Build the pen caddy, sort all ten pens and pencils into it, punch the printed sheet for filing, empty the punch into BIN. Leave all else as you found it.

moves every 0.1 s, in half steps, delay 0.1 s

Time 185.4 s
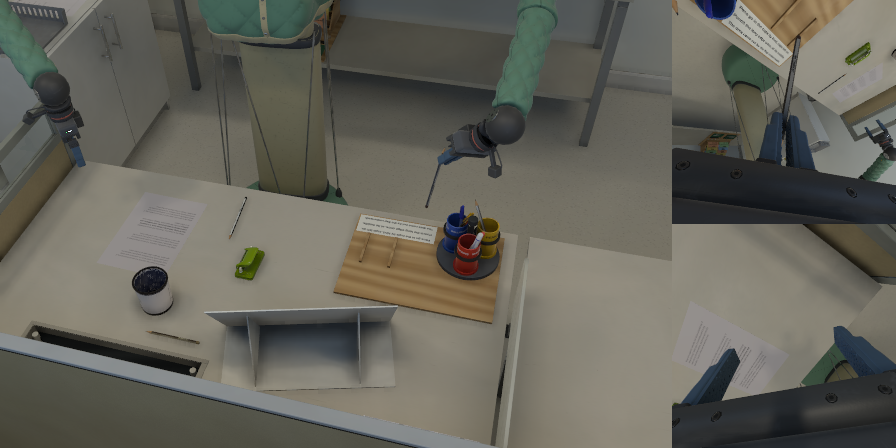C547 R308831637500600500452500588110e239737736 L561802588445577533419460458007e622731689

L610532489534458475500e493512479
L590554490531460477500e489516465
L559562490526466481500
L529560494518476485500
L509538498509486490500
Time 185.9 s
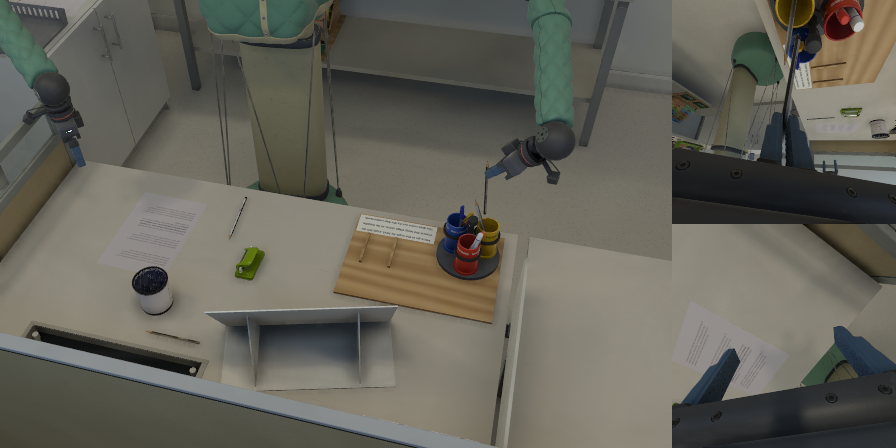C547 R308831636500600500452500588110e239737736 L588812584447577536438494422006e621733686

hold
L498496504
hold
hold
hold
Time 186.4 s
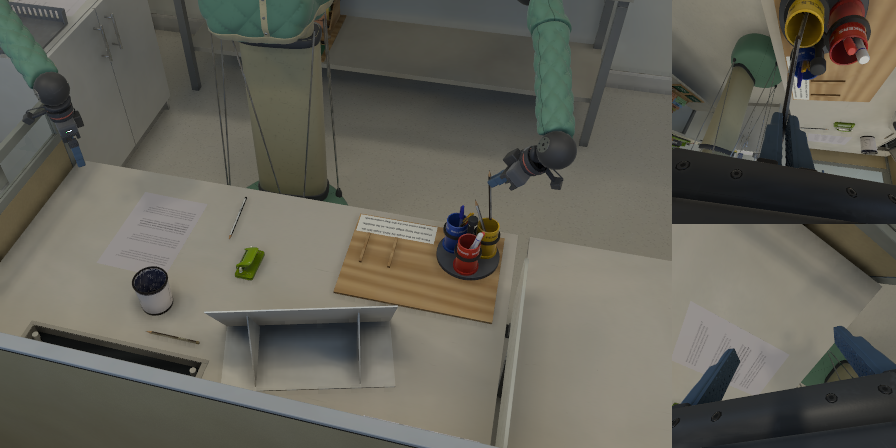C547 R308831637500600500452500588110e239737736 L589818584448577536443500418006e620734685

L496498501
L494496502
hold
hold
hold
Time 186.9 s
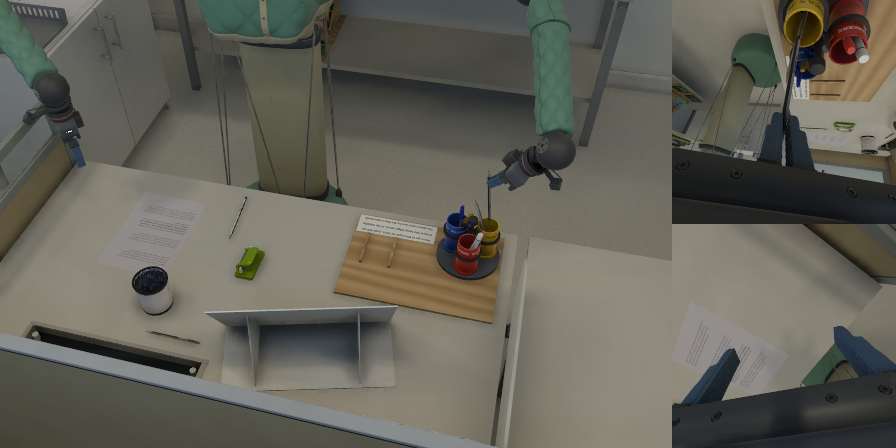C547 R308831636500600500452500588110e239737736 L589818584448577536443500418006e620734684

hold
L501528502500500500508
L504560499
L506574495
L509574495499502498500
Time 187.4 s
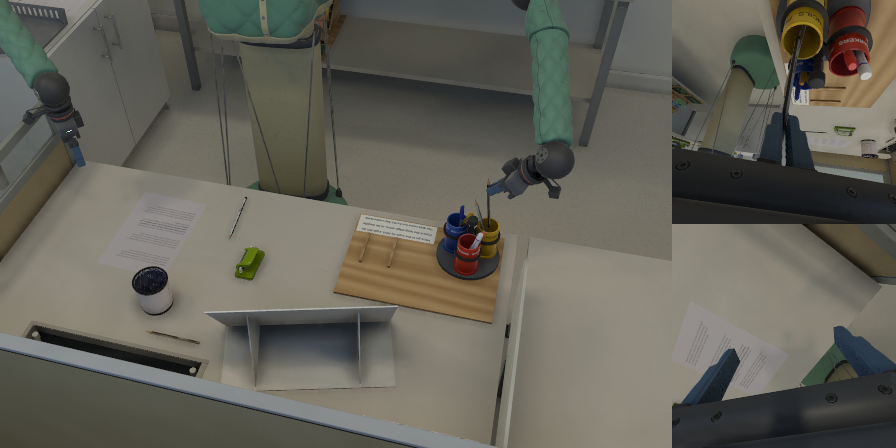C547 R308831637500600500452500588110e239737736 L589827583448577537442500418006e619737682

L507568496
L506560498
L504540499
L503528500
L501512502
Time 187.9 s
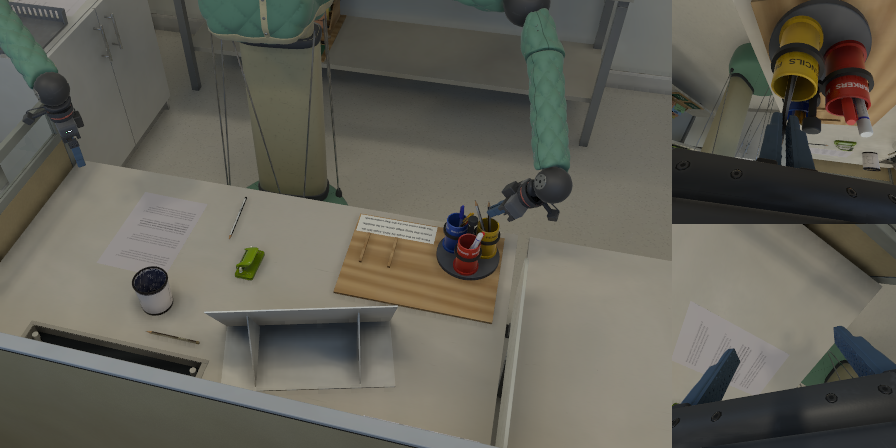C547 R308831636500600500452500588110e239737736 L592842582449577537442500419007e616744676

L500502503500500500513
hold
hold
hold
hold
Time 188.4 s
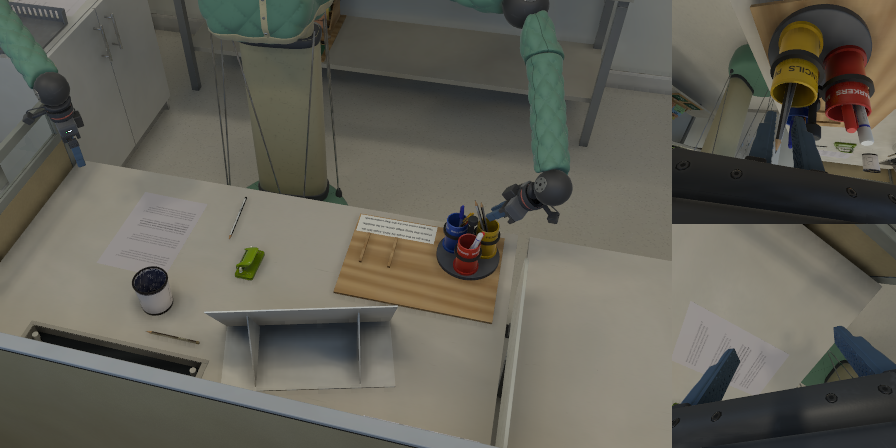C547 R308831637500600500452500588110e239737736 L592845582449577537442500419020e615745676

hold
hold
hold
L498494504
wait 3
L515470490
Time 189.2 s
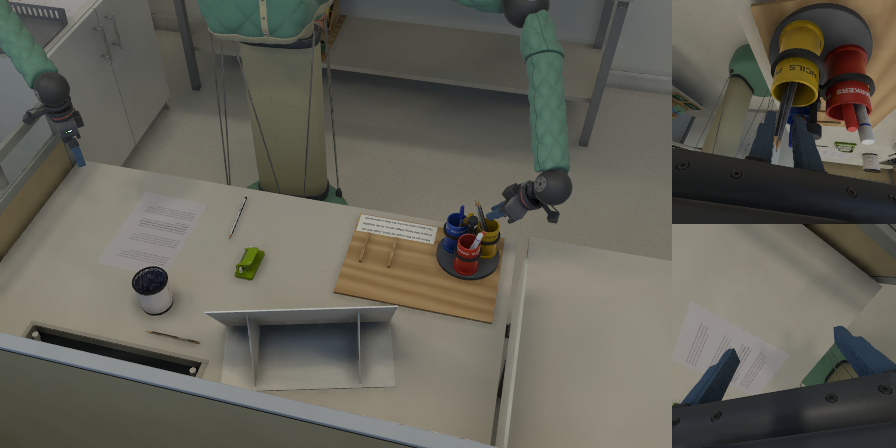C547 R308831637500600500452500588110e239737736 L592844582449577537442500419020e615745676

L525444480496506501508
L495440481485524507500
L448454491476542512500e496492485
L413472502472554513500e495494488
L394484510469560516500e494502487
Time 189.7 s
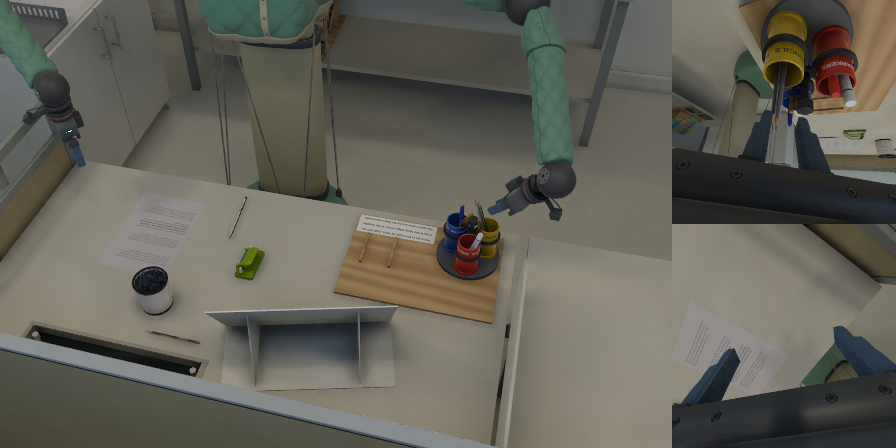C547 R308831637500600500452500588110e239737736 L590834578451579538429489430028e616742675

L386498516470562517500
L388504518471560519500
L386508519473562520500
L387510521475564520500
L386512519475564520500
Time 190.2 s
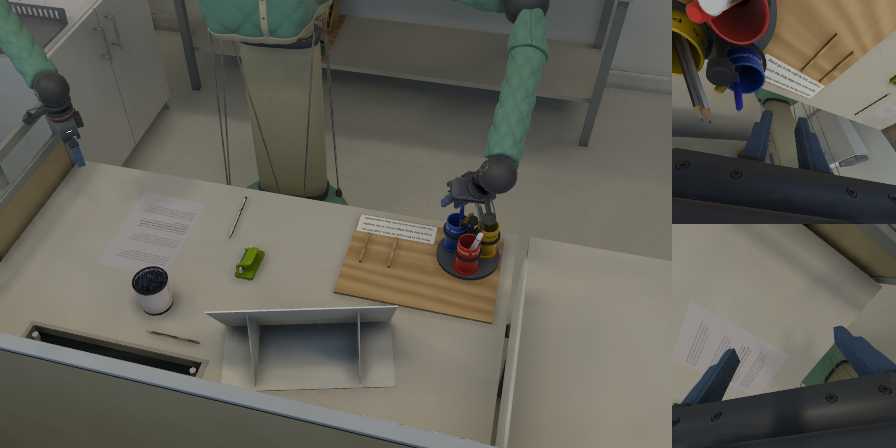C547 R308831637500600500452500588110e239737736 L560834582461583541408463486028e615743674

L389512519477562519500e477524462
L389512522478562521500e470526452
L390512521479562522500
L387516521481564521500
L389516522481564521500
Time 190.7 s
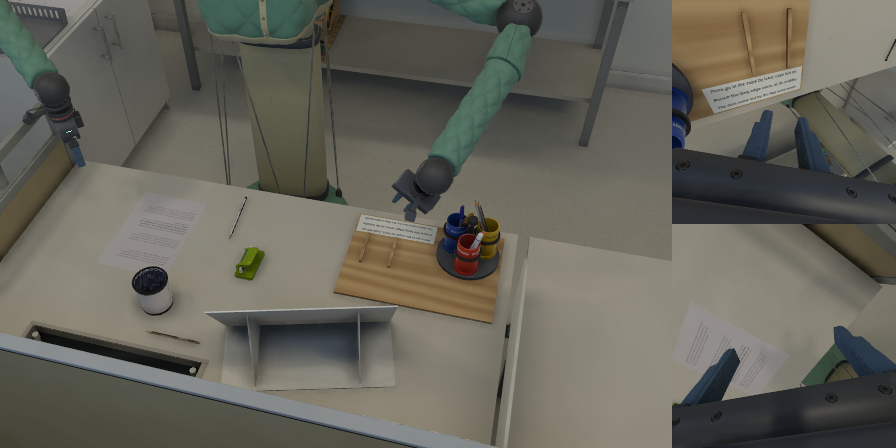C547 R308831636500600500452500588110e239737736 L533838586469585543424451543028e609750665

L393516521484564521500
L393518521487564521500e447540440
L389520522487566521500
L390520521486566524500
L391520523489566525500
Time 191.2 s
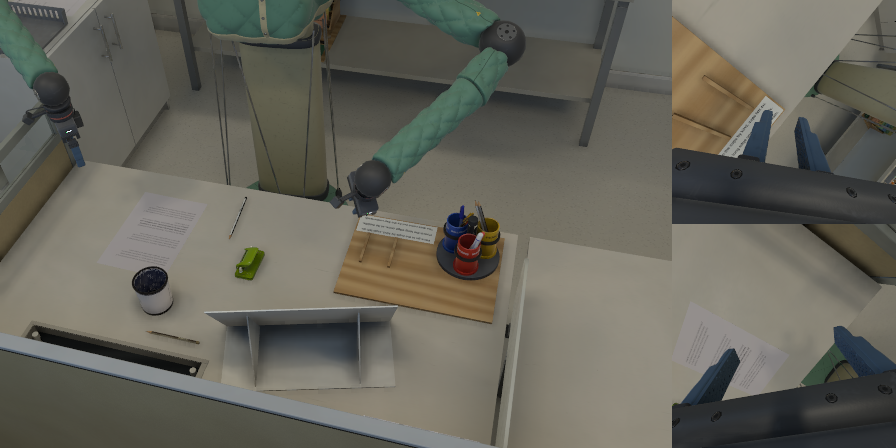C547 R307831637500600500452500588110e239737736 L499844592481587546482451585028e597760651

L394520523489564522500
L393522524492564522500e422542437
L391522523494566524500
L392522520494566524500
L396524522496564524500
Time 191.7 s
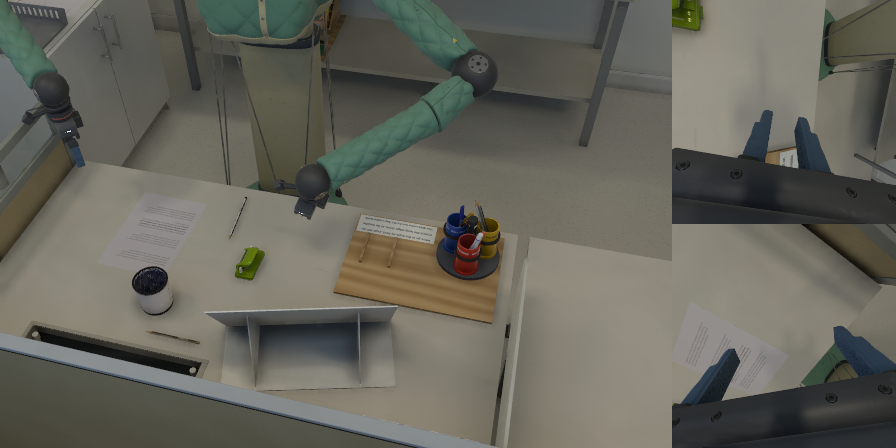C547 R307831637500600500452500588110e239737736 L472850597490587548541460582028e579772636

L396524522498564525500e403540448
L396524522498566525500e398536449
L394526523499566524500e391536453
L397528523502564524500e389536460
L394530523503566526500e384536464
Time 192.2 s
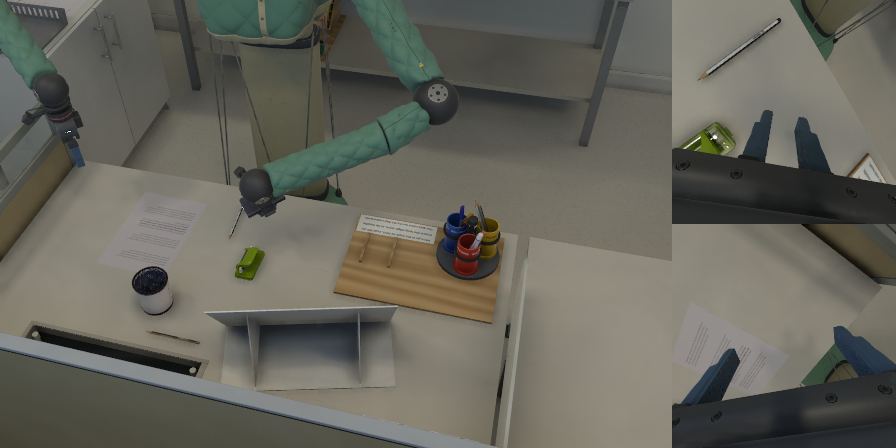C547 R307831637500600500452500588110e239737736 L439858603502587549591479535028e553783623

L401534522505564525500e386534470
L420534517504554520500
L443530513503540516500
L472518507502522512500
hold
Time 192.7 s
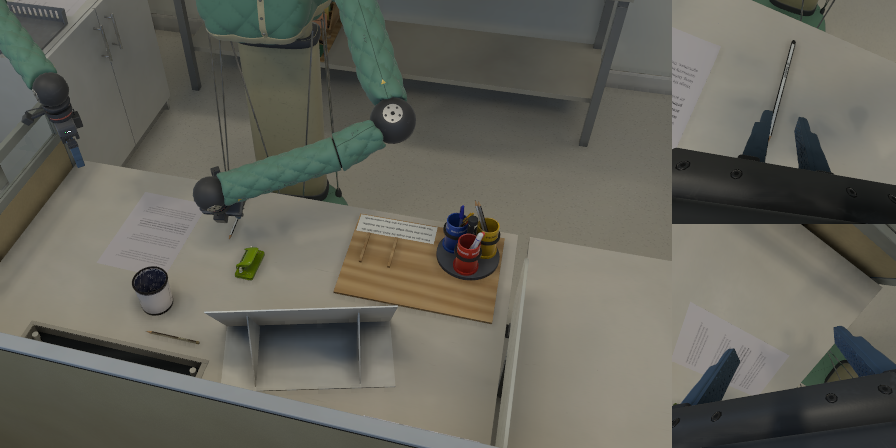C547 R307831636500600500452500588110e239737736 L415868608510586549598498482028e528790616

hold
hold
hold
hold
hold
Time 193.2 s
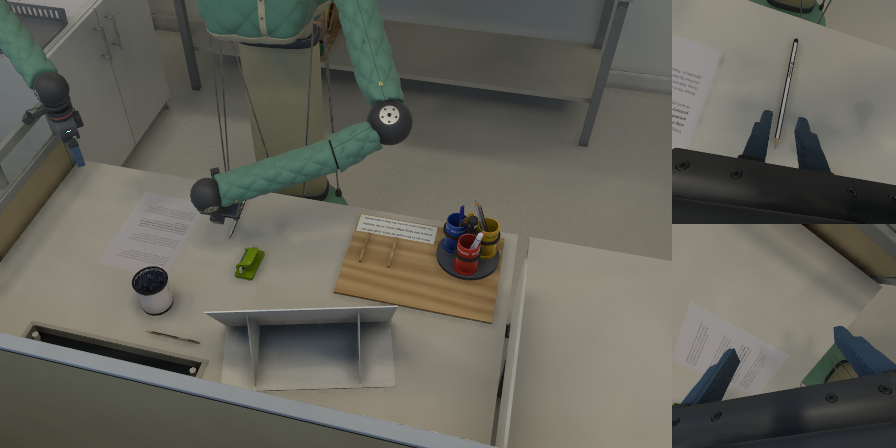C547 R307831637500600500452500588110e239737736 L414869608510586549598500479028e527791616

L503498500
hold
hold
hold
hold
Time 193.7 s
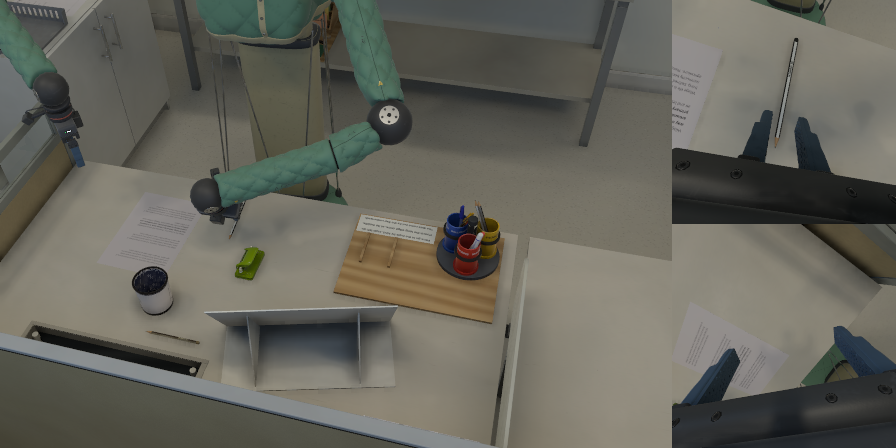C547 R307831637500600500452500588110e239737736 L414869608510586549598500480028e527791616

L503522500
L503546500499500498500
L501550502
L501540502
L504530502
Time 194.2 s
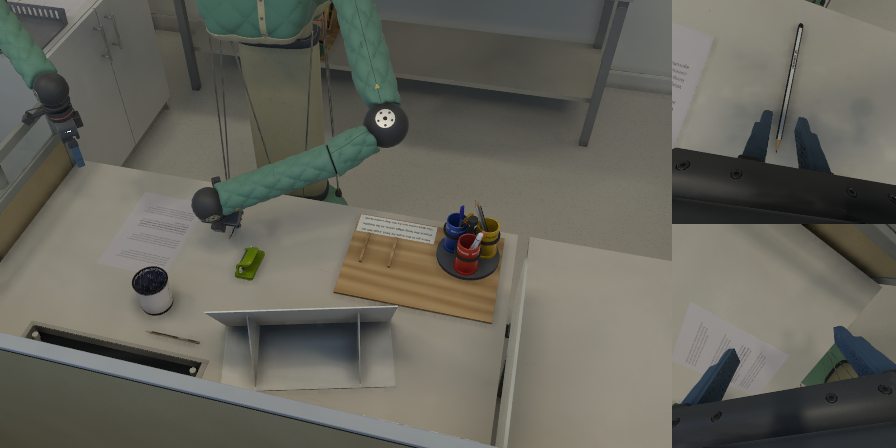C547 R307831637500600500452500588110e239737736 L414878608511587549598500479028e525794618

L504516502500500500473
L501506502
hold
hold
hold
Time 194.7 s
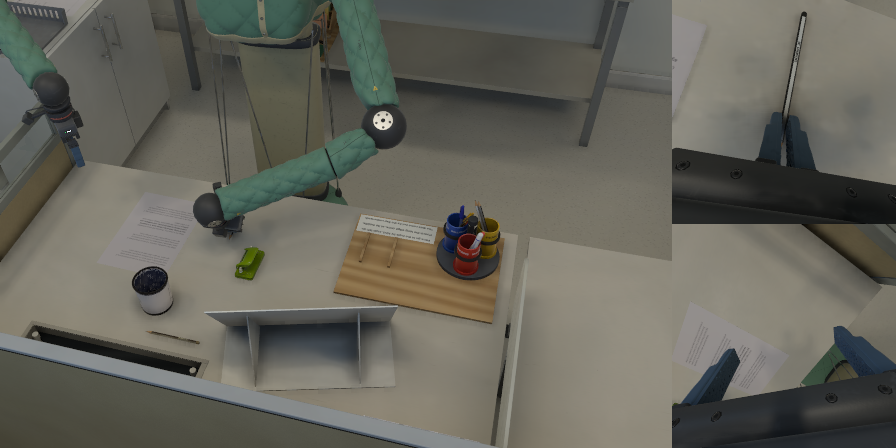C547 R307831637500600500452500588110e239737736 L414881608511586549598499479007e523796619

hold
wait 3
L503472500499494498500
L506444501497484497500e512478490
L518420500495466491500
L534408498494448484500
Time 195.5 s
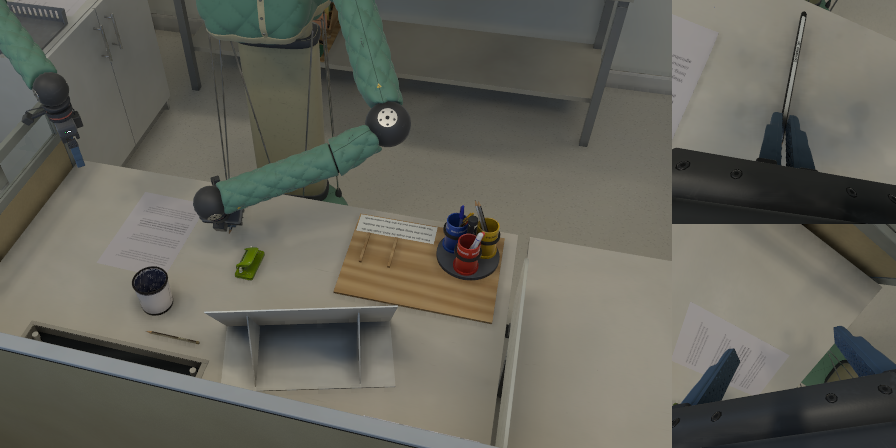C547 R307831637500600500452500588110e239737736 L415874608508587548599497489007e526794618

L553404495497438481500
L566408495499434480500
L576416491499434480500e588460518
L583420491500432482500e592456523
L587428493503432482500e591458531
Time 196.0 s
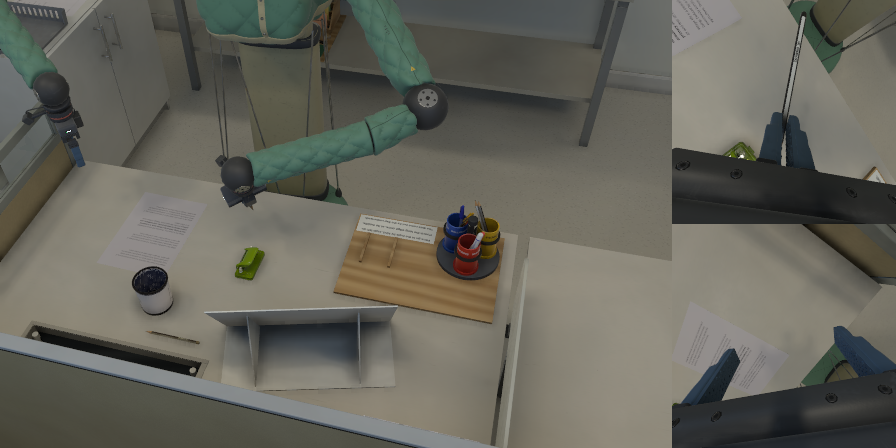C547 R307831637500600500452500588110e239737736 L431849606495589546586480547007e549783621

L592430492506432482500e592458538
L593436490509434482500e587458542
L596438490510432481500e585456546
L596440490512434483500e583452550
L598444489512434483500
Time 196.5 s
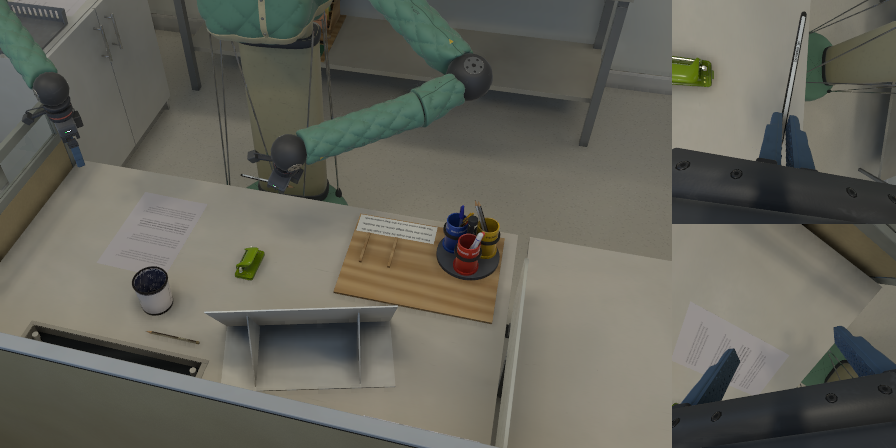C547 R307831637500600500452500588110e239737736 L456831603481588544535464586007e577770634

L599446488513434484500
L605448488516432484500
L603452490518434485500
L605452488521434485500
L602456488523438486500
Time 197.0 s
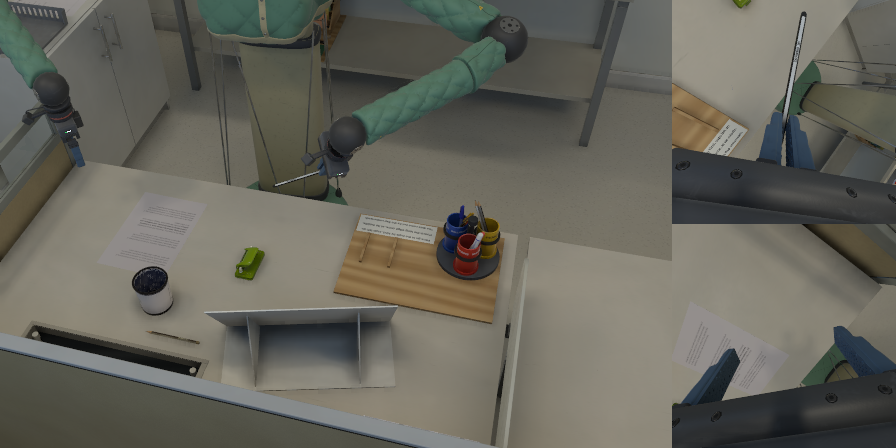C547 R307831637500600500452500588110e239737736 L484818599467586540473451583007e600756653

L606458487523436486500e550450563
L608460489525434487500e546450565
L608460489527436488500e537458560
L605464488529440489500e532460554
L605468488529440489500
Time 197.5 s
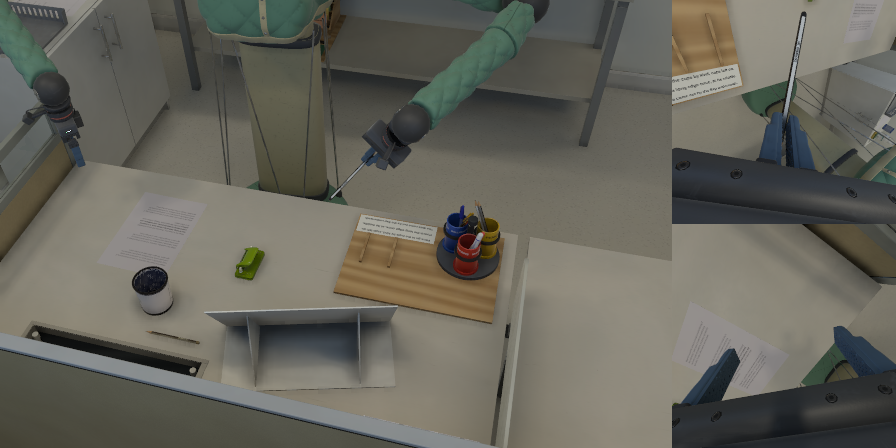C547 R307831637500600500452500588110e239737736 L513807595454581536427442537007e615741673

L606470487531440490500
L609472487534440490500
L609476487536440491500
L608480489536442491500
L611484486538442492500
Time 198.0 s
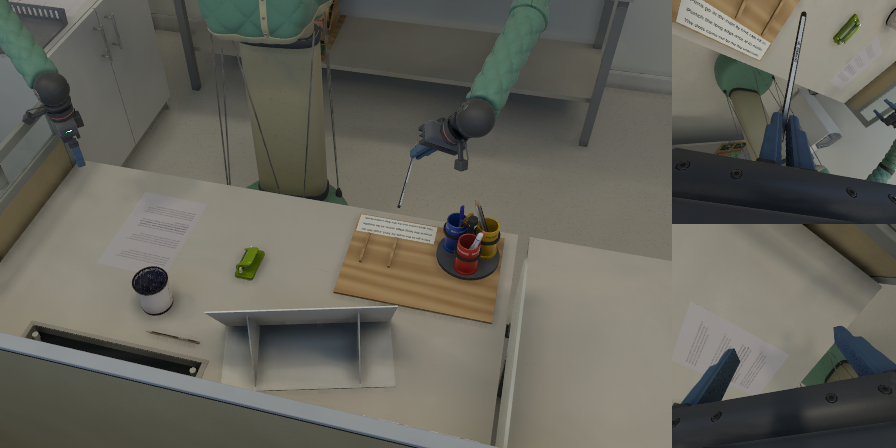C547 R308831637500600500452500588110e239737736 L543800591442575531419449472007e622731688

L608492489538444492500
L612500488542444494500
L606510487543446495500
L601530487545446494500
L589546488543448495500
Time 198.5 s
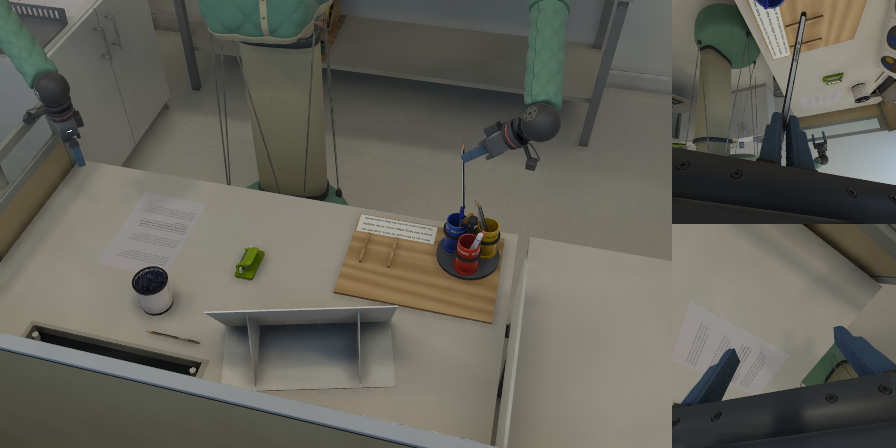C547 R308831637500600500452500588110e239737736 L574801587431568525447475419007e624728695

L563556492539456497500
L533554496529468497500
L510534500516482497500
L501508502
hold
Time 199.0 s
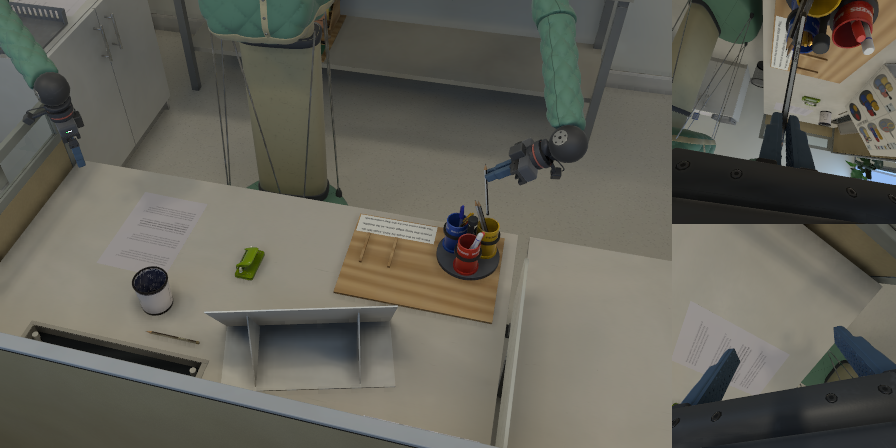C547 R308831636500600500452500588110e239737736 L586813585425563521474500404007e623732692

hold
hold
hold
L497496503
L495496504
hold
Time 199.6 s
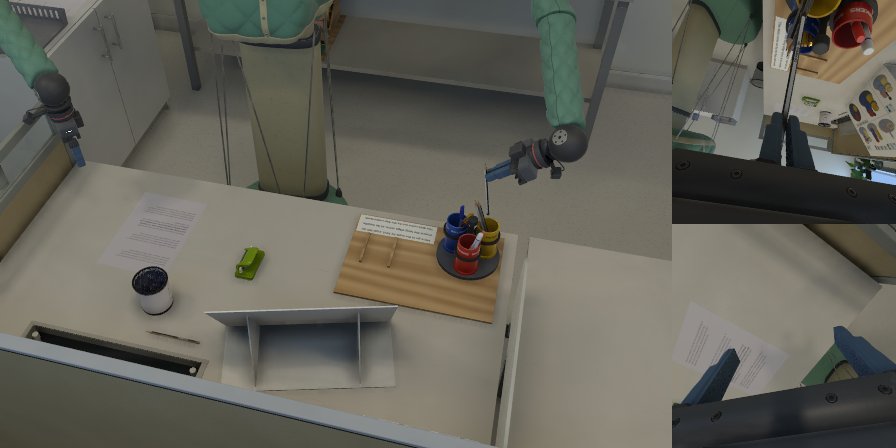C547 R308831636500600500452500588110e239737736 L586813585425563520474500404007e623732692

hold
hold
L503526500501500502508
L507558499
L509576498
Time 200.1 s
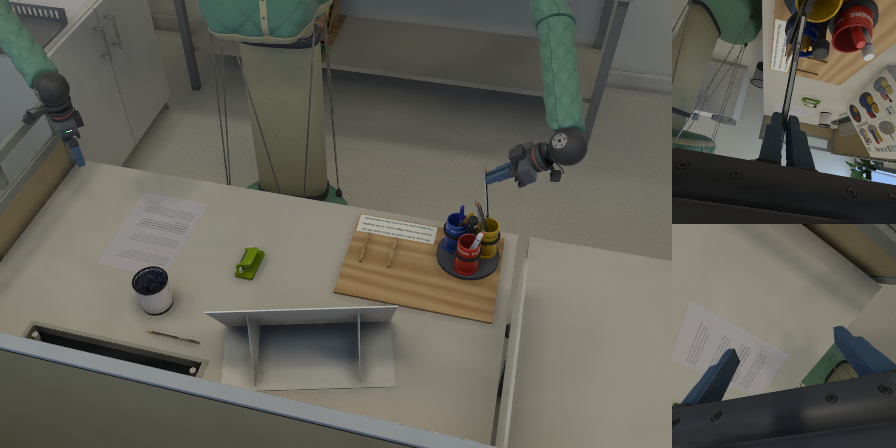C547 R307831637500600500452500588110e239737736 L586817585425563521474500404007e623733691

L512580498e484534462
L510574500
L508560501
L504546505
L503530503
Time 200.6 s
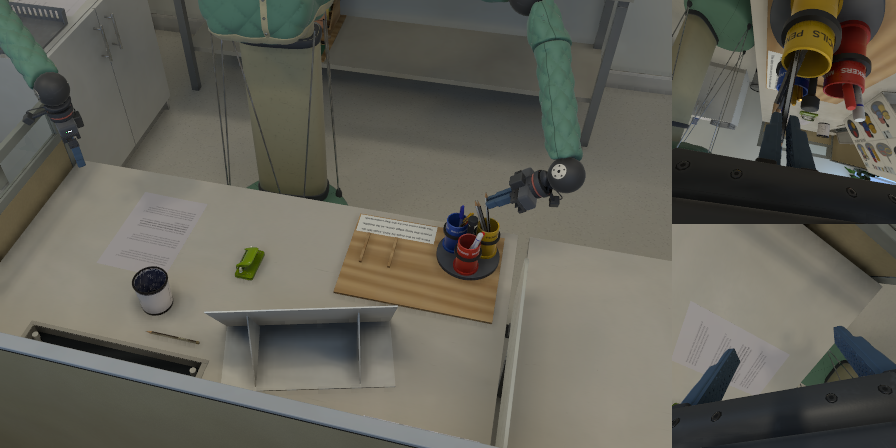C547 R308831636500600500452500588110e239737736 L589836584425562521473500404007e619741684

L501514502
L500502500500500500512
hold
hold
hold
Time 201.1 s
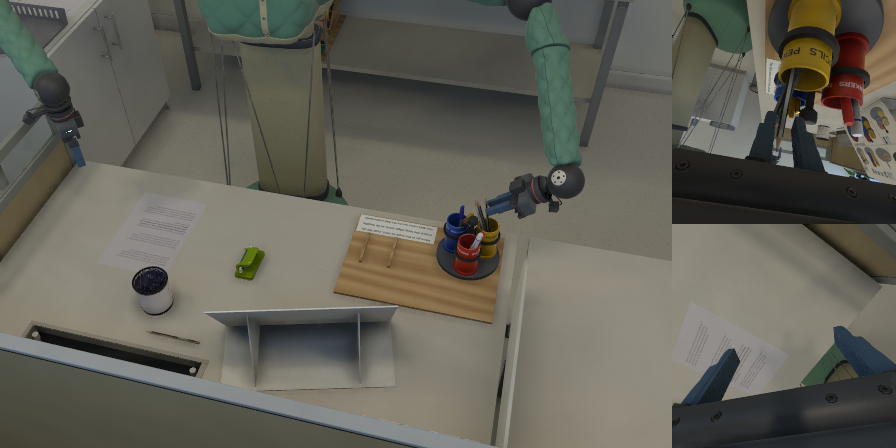C547 R308831637500600500452500588110e239737736 L590841584425562521474501404019e618743682

hold
L498496504
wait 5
L498494504
hold
hold
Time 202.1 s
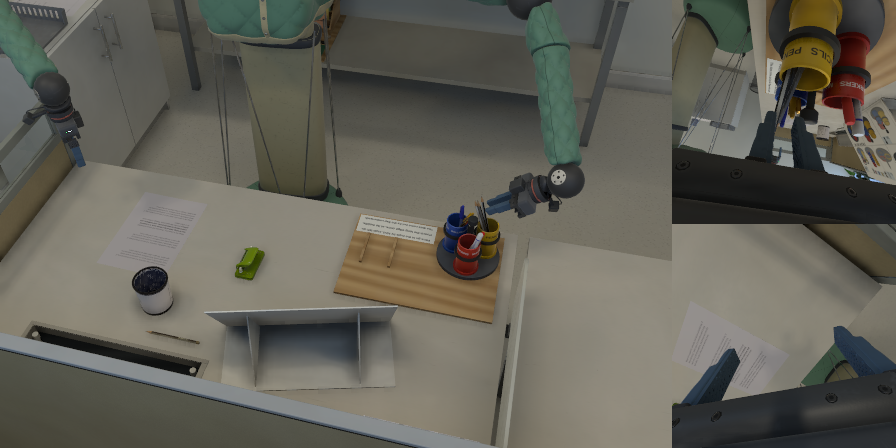C547 R308831636500600500452500588110e239737736 L590841584425562521474501404019e618743682

hold
L522472492499500498500
L536450481499500498508
L488450466499500496500
L420466454498500491500
L387476451497500490500
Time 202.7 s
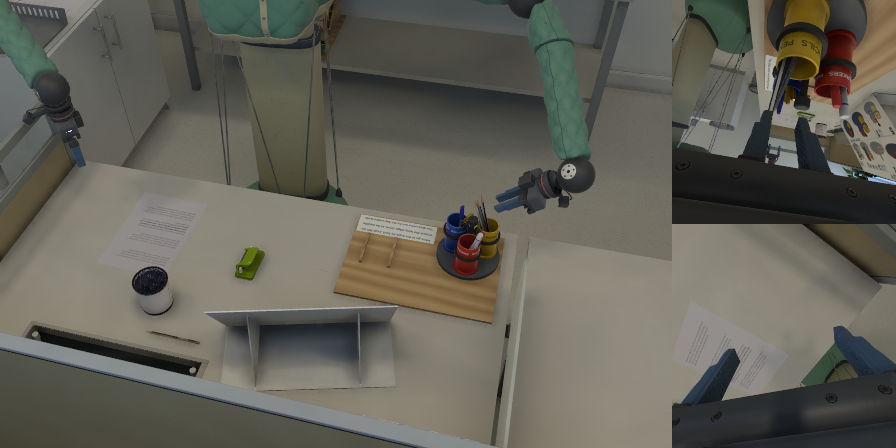C547 R308831637500600500452500588110e239737736 L594835581425563520474500403027e618742681

L381482453497500490500
L379488457497500490500e479514455
L380490459498500491500e475516451
L383492462498500491500e471522446
L378496463495500491500e468524443
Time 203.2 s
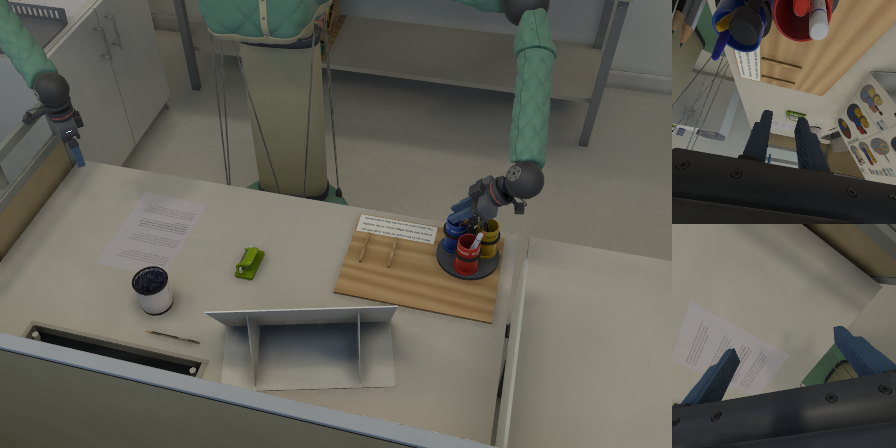C547 R307831636500600500452500588110e239737736 L561830567432571519474501404027e615744673

L380494462495500491500
L379494460497500490500
L380494462497500490500
L378496463498500491500
L378496463496500493500e444522427
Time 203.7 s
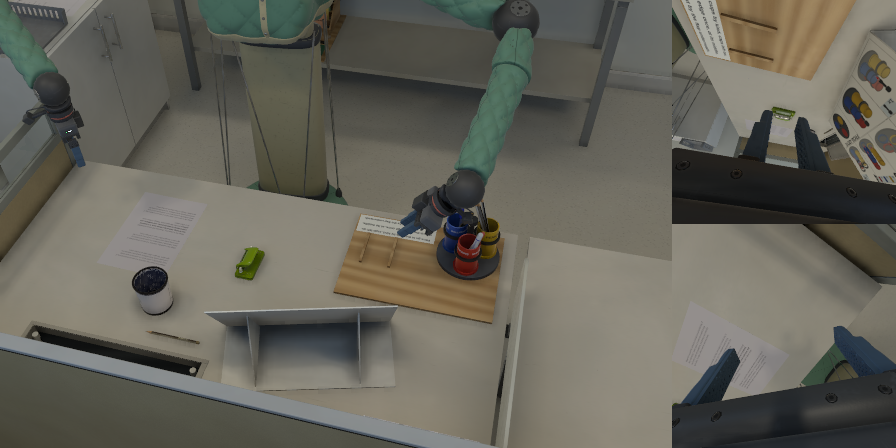C547 R308831637500600500452500588110e239737736 L531830557438577518473501404027e606749659

L377498462495498491500e439518423
L378496463497500490500e432518421
L381498466497500490500e426520421
L380498465497500490500e421518420
L381502463497500490500e414520421
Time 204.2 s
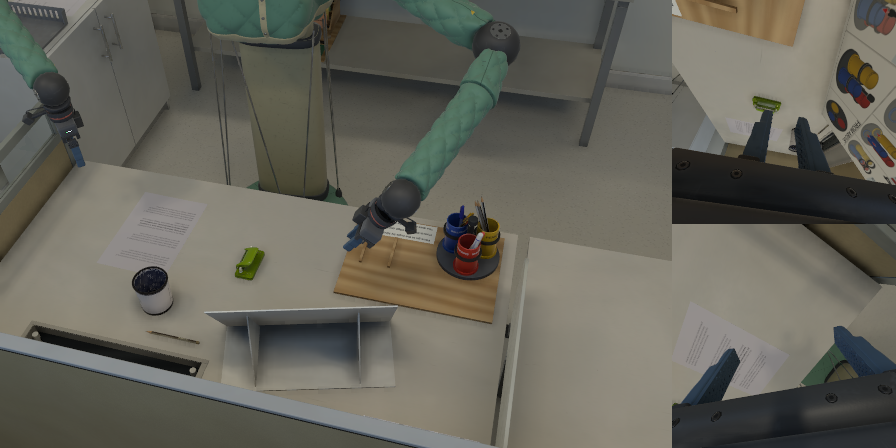C547 R307831637500600500452500588110e239737736 L495830545446583515473500404027e591753640

L381502463496500493500e408516420
L381504463496500493500
L384506464497498490500
L383508465497498490500
L385512465495500491500e384510432
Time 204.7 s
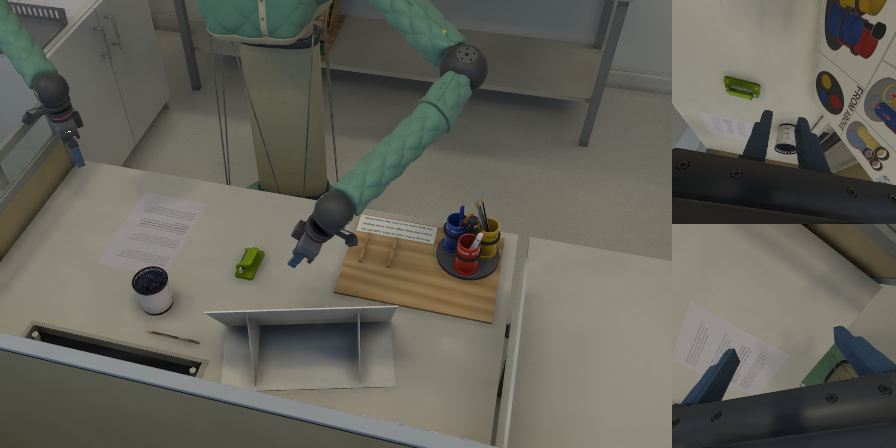C547 R307831637500600500452500588110e239737737 L461832534454588513473501404027e568757621

L383518465495500491500e375508434
L386520462497500490500
L385524465497500490500
L388530465495500491500
L389538467495500491500e349518462
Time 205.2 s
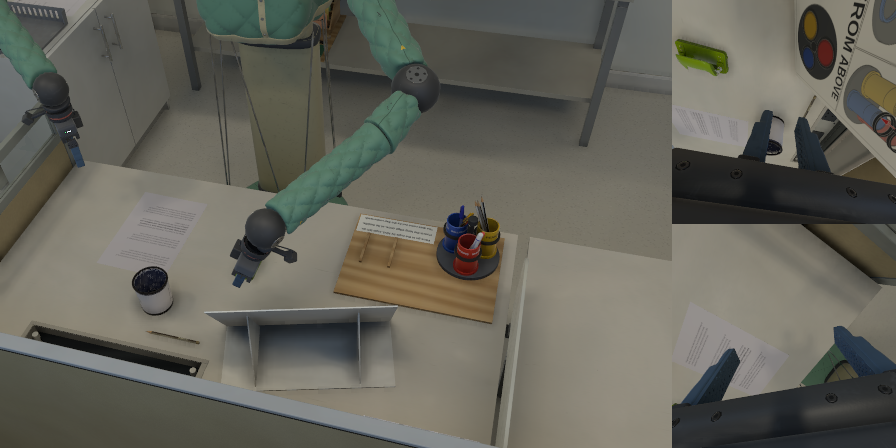C547 R307831637500600500452500588110e239737737 L429838524462592511473501404027e538759606

L395550467497500490500
L404560468495500491500
L417576475496500493500
L436588483496500493500
L461586491496498493500e365544516
